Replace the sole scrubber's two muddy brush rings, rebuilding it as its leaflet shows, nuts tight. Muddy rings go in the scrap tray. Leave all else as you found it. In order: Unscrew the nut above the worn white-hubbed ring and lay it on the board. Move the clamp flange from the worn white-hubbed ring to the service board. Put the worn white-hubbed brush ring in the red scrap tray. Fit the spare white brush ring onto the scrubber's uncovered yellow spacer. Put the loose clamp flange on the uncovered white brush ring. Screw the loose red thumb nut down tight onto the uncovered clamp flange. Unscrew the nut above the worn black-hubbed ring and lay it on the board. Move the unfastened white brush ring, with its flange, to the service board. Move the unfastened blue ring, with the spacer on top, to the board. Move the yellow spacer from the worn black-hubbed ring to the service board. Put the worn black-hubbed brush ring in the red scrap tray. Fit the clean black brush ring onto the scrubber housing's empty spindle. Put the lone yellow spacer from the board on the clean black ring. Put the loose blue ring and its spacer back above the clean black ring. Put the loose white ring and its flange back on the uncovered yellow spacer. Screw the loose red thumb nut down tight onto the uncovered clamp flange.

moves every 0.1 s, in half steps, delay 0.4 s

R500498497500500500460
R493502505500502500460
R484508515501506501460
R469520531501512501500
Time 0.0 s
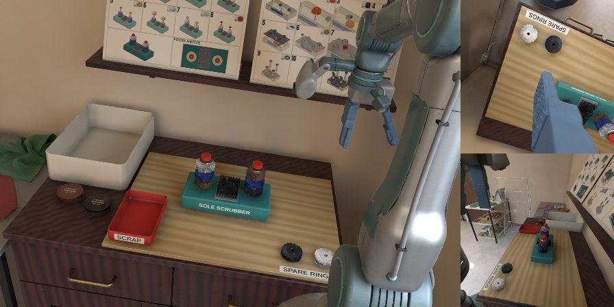C533 R580623457500600499400500502090e572525369

R454528548501518501461
R442536558501524501500
R437540564503526503500
R434542564503526503500
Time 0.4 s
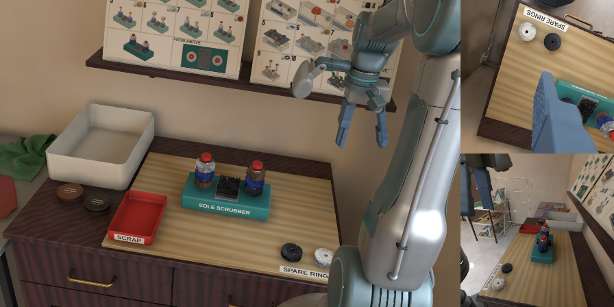C533 R578624460499600500400499505064e572525371

R434542567502526504500
R434542567502528504500
R436542568503528503500
R434542567503526503500
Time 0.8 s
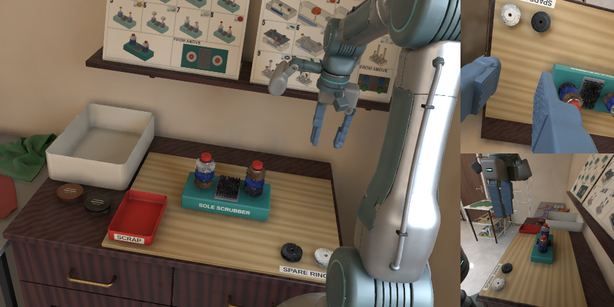C533 R566632473499600500402499522037e570528384

R434542567503526503500
R438540565503526503500
R442538561504524504500
R452530551504520504500
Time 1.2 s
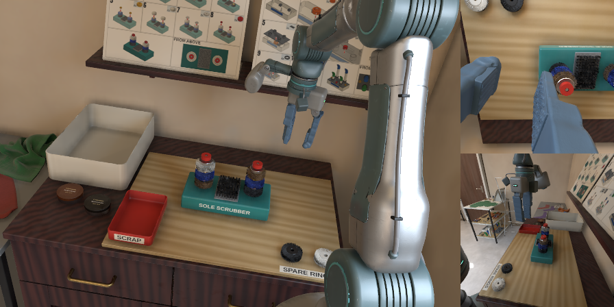C533 R552642487498600500409498541037e566534400

R465520536503514503500
R481510518501508501500
R495502506
hold
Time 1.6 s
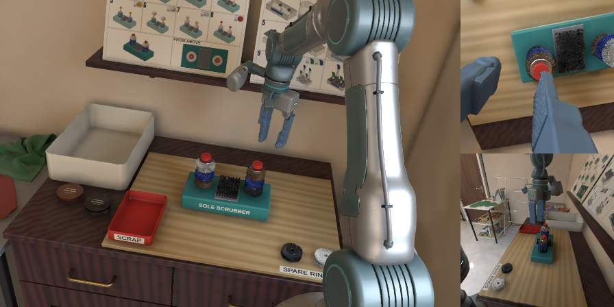C533 R539651501497600502418496557037e560542415

R503496497503500500500
R503498497
hold
hold
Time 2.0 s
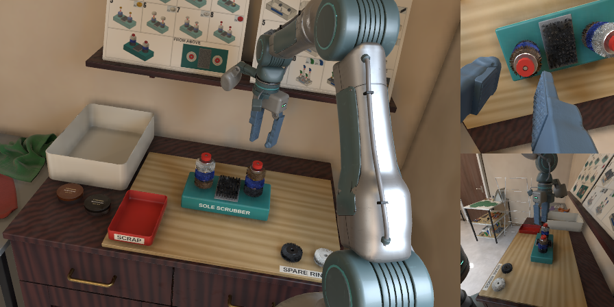C533 R536653505496600502421496561037e557546420

hold
R503496497
R504494496
hold
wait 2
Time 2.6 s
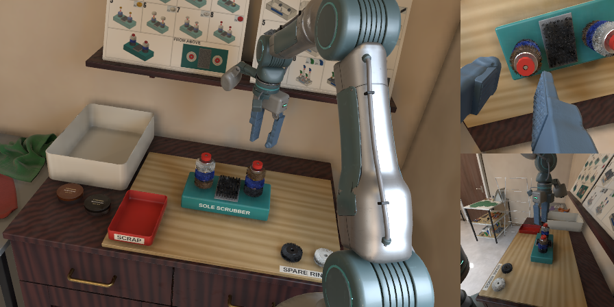C533 R536653505496600503421495561037e557546419

R503512503500508500500
R505530507500516503500
R506554514500524503500
R507566517500530500500
R505558515501528499500
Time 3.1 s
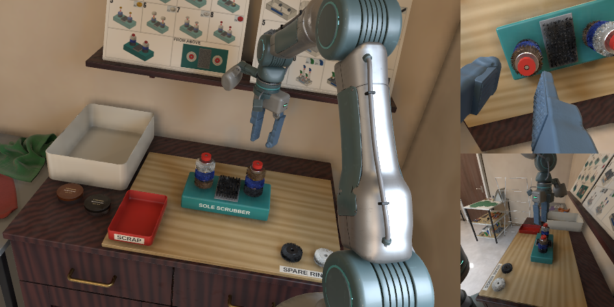C533 R536653505496600503421495561037e557546419

R505540510501520499500
R503520503
R501504499501502501500
hold
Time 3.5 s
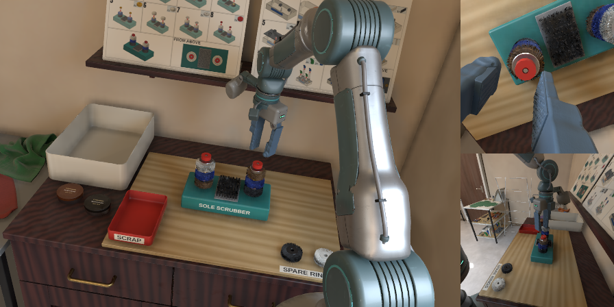C533 R537663508496600503432495573037e557550425

R503496497
R503500497
R501510499
R501522499
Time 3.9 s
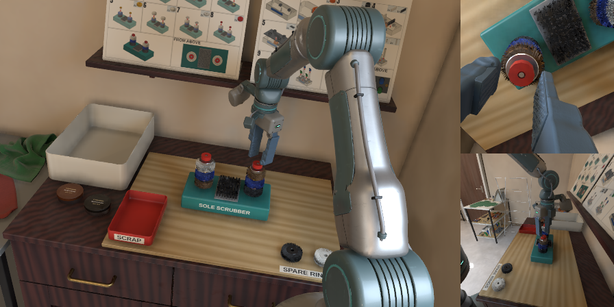C533 R537669509497600504439495579037e556553427

R501528499
R503524497500498500500
R503516494
R504508493
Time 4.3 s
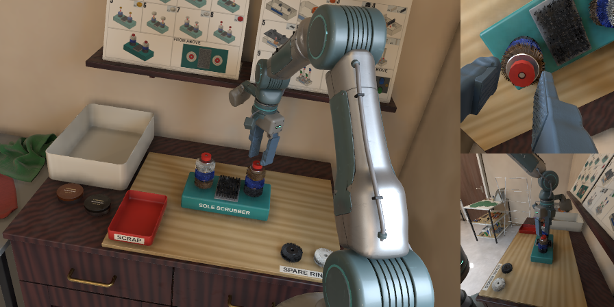C533 R537670509497600504439495579037e556553428

hold
R504498496
R503498497500500500463
hold
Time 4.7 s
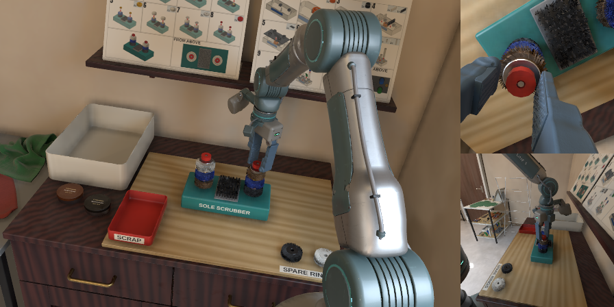C533 R538676509497600504438495578037e556556430

hold
hold
R503496497
hold
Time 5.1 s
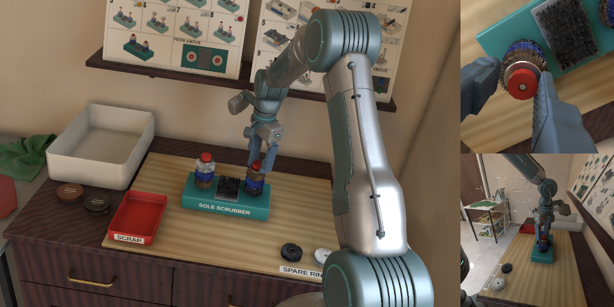C533 R538676509497600504438495578029e556556430

hold
R498496493500456500500
R497496489499412499500
R496496486500390497500
R498496485501390499500
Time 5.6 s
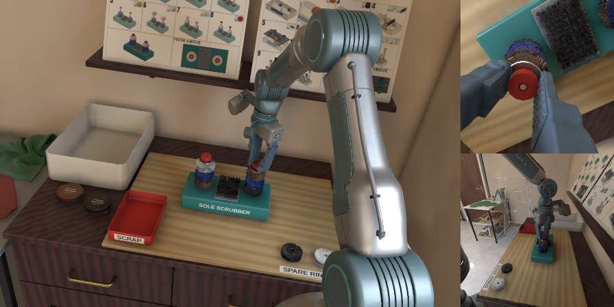C533 R538676509496600504438494578027e556555430

R501496484499390499500
R503496484499390499500
R505496486499390499500
R508496485499390499500
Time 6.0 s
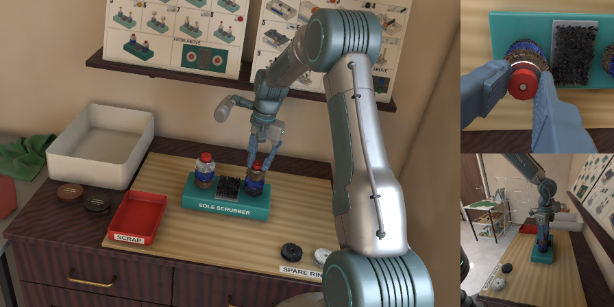C533 R537676507495600502402495518027e556555429

R509496487499390499500
R512496489500392497500
R512496492500392497500
R514496494500390497500
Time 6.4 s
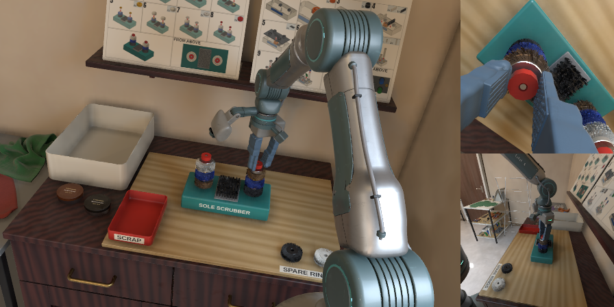C533 R537676504495600498414495450027e556555430

R514496496501390499500
R514496499501390499500
R513496501501390499500
R510496504501390499500
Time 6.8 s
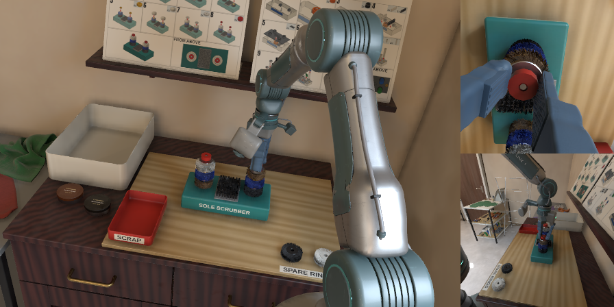C533 R539676503498600495476495403027e556555430

R509496505501390499500
R507496507501390499500
R506496508501390499500
R503496508501398499510
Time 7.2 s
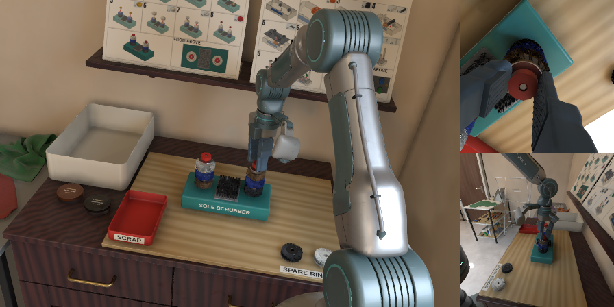C533 R542676503502600495554495416027e556555430

R502496504501436499500
R501496499501476499500
hold
hold
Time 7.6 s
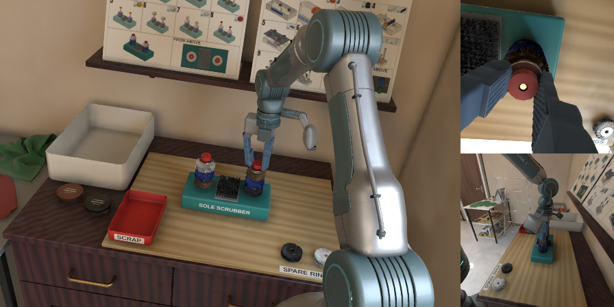C533 R544676506505600498598495481027e556556430

R504498496501512501500
R505498494501526501500
R504498487500562500500
R499498483500598500500
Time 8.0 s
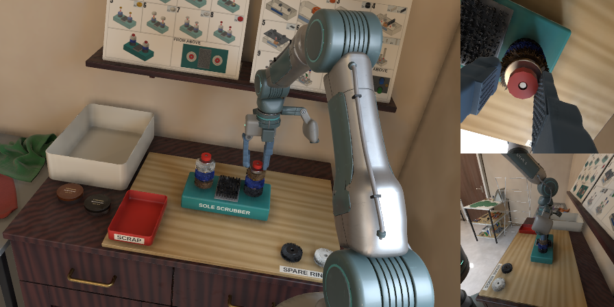C533 R544676506505600499600495500037e556556430

R493498483500618500500
R489496485500620500500
R487496488500620500500
R485498489500620503500
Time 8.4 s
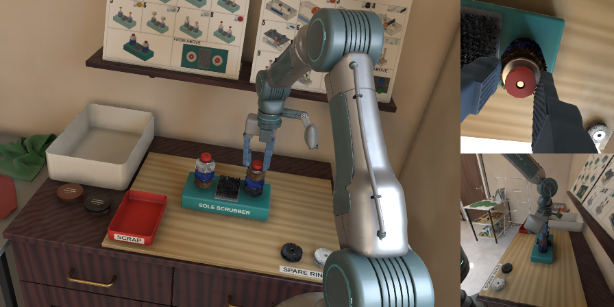C533 R544676505505600498595495468037e556555430

R484498494500620503500
R484498497500618500500
R483498501500618500500
R485498505501620501500
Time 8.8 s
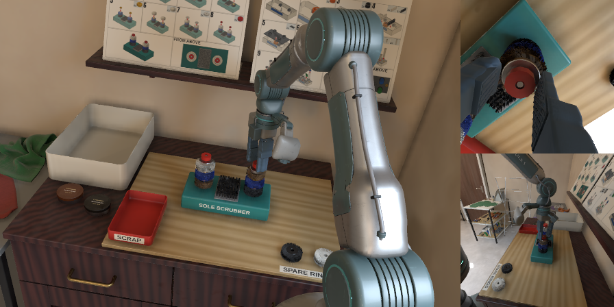C533 R542676502502600495535495407037e556555429

R488496511500620503500
R489496512500620503500
R495498514501620501500
R498498514501618501500
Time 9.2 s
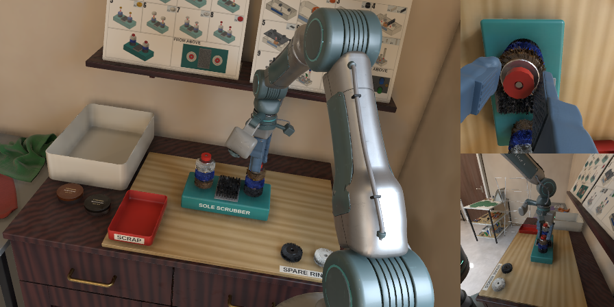C533 R537676503498600496441495419037e555555429

R501496514501618501500
R505496512501614501500
R507498507501580501500
R510498501501542501463
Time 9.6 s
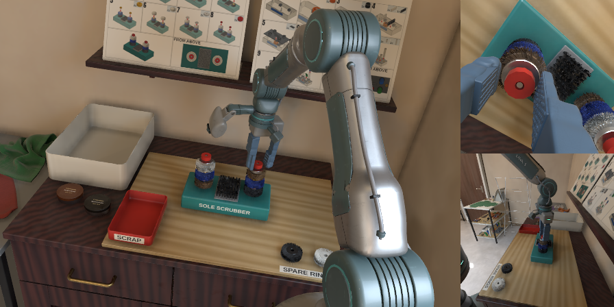C533 R536676506495600499400495494037e555556430

R507496498501516499500
hold
R503496497500500500500
hold
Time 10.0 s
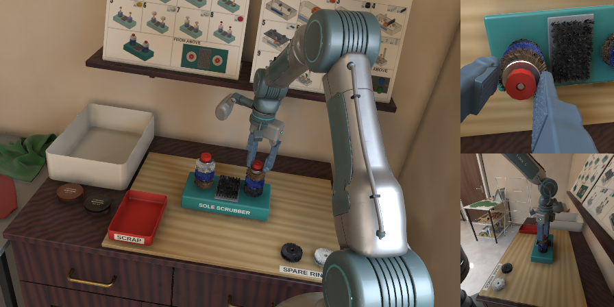C533 R537676508495600502413495550037e556556430

hold
R500496492500454500500
R498496487500408500500
R501496484500388500500
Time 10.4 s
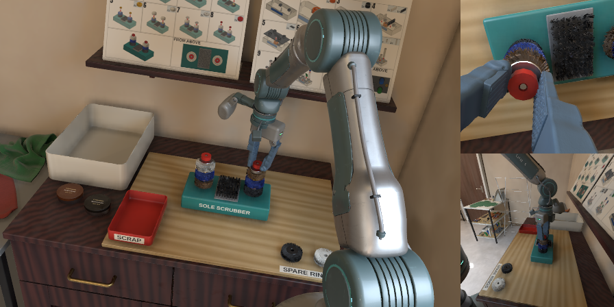C533 R537676508496600503416495554027e556555430

R501496484500388500500
R505496486500388500500
R508496485501390499500
R509496487501390499500
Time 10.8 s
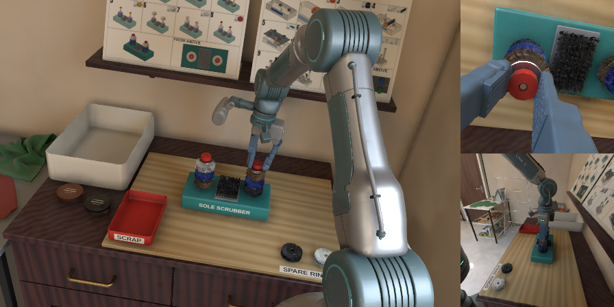C533 R537676506495600500400495503027e556555430

R511496488500388497500
R512496492500388497500
R514496494500388497500
R514496496500388497500
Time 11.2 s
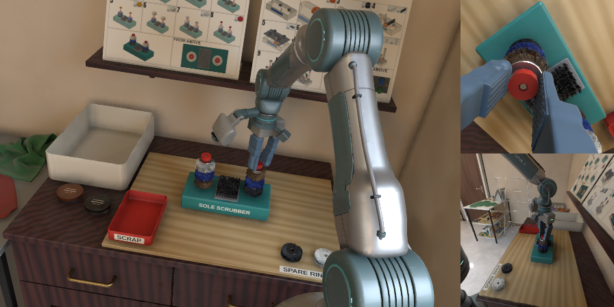C533 R537676504495600497423495437027e556555430

R514496499501388499500
R513496501501390499500
R511496502501390499500
R510496507501388499500
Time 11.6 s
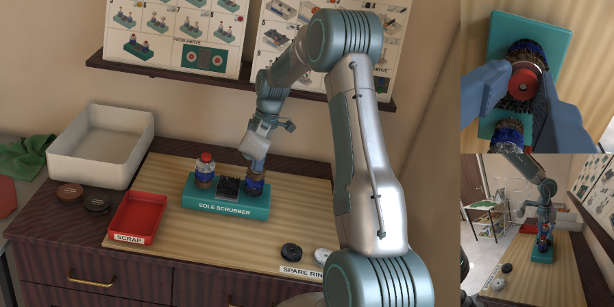C533 R540676503499600495494495400027e556555430

R507496507501388499500
R506496508501388499500
R503496508501396499510
R502496504501434499500
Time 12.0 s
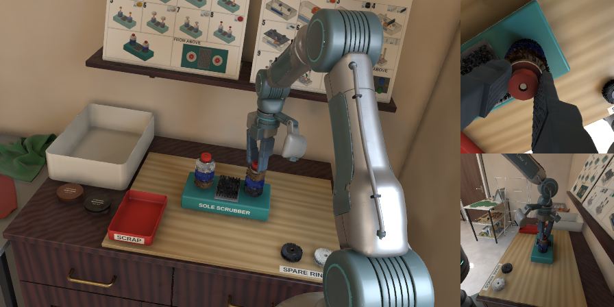C533 R543676504503600496576495435027e556556430

R501496499503476500500
hold
hold
R503498497500510500500
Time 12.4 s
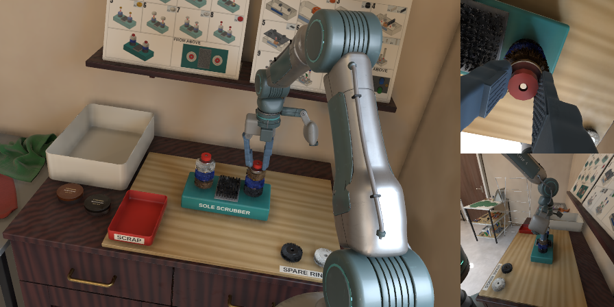C533 R544676506505600499600495495027e556556430

R505498494500526500500
R505498488500564500500
R499498483500600500500
R493498483500616500500
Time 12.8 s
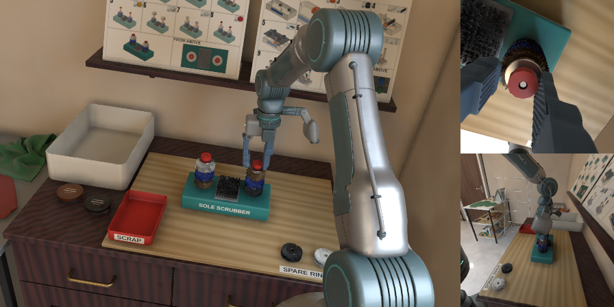C533 R544676506505600500600495497037e556555430

R491496483500620500500
R488496486500620500500
R485498489500620503500
R483498495500618503500
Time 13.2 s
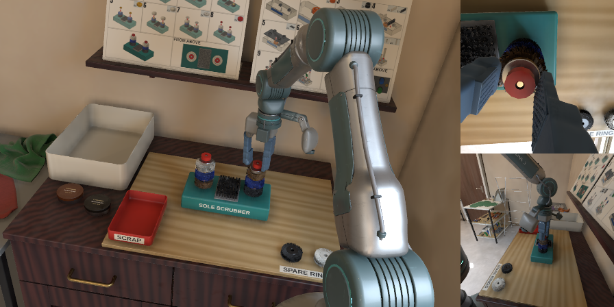C533 R544676504504600497585495448037e556555429

R483498498499618501500
R483496501500620500500
R485498505501620501500
R488496508501620501500
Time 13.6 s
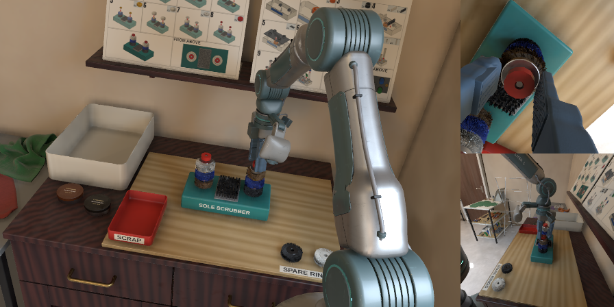C533 R540676502500600495503495400037e556555429

R491498510500620503500
R495498514501618501500
R497498516501618501500
R499496516501620501500
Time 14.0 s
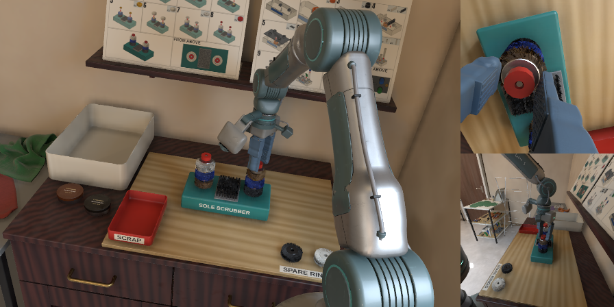C533 R537676503497600497425495434037e555555429

R505496512501614501500
R510498507501580501500
R510498501501542501463
R507496498500516500500
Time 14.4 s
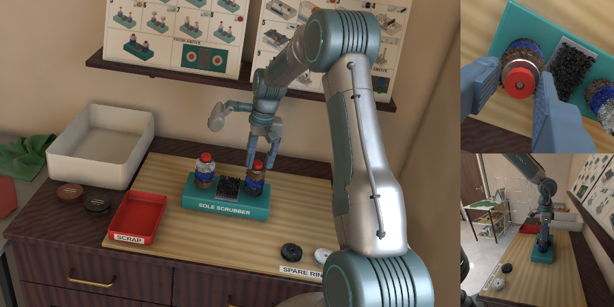C533 R536676507495600501401495516037e555556430

hold
hold
hold
hold
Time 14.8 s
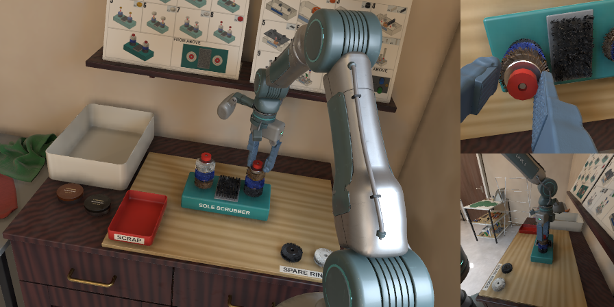C533 R537676508495600503416495554037e556556430

hold
hold
hold
hold
R500498492500454500500
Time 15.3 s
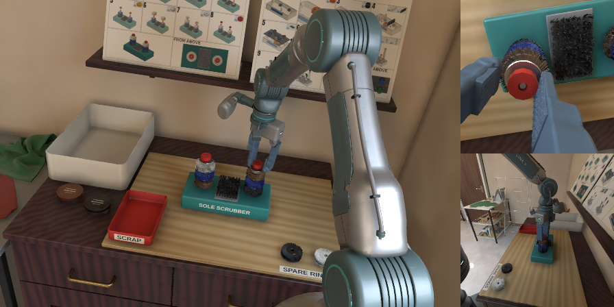C533 R537676508496600502415495553029e556555430

R498496487501408499500
R501496484501390499500
R501496484499390499500
R503496484499390499500
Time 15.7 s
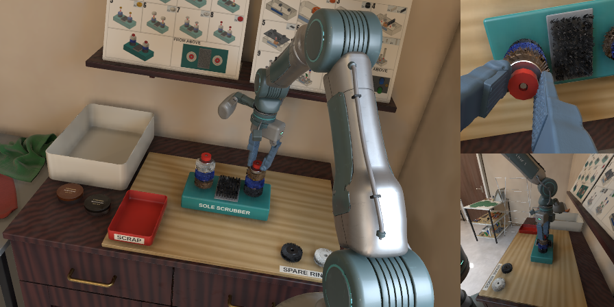C533 R537676508495600503414495551027e556555430

R508498485499388499500
R509498487499388499500
R511498488500388497500
R514498491500388497500
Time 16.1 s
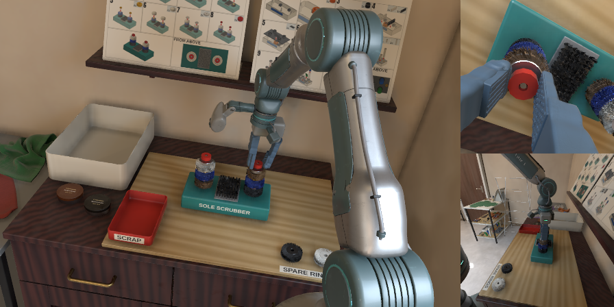C533 R537676505495600499404495473027e556555429

R514496494500388497500
R514496496500390497500
R514496499501390499500
R513496501501388499500
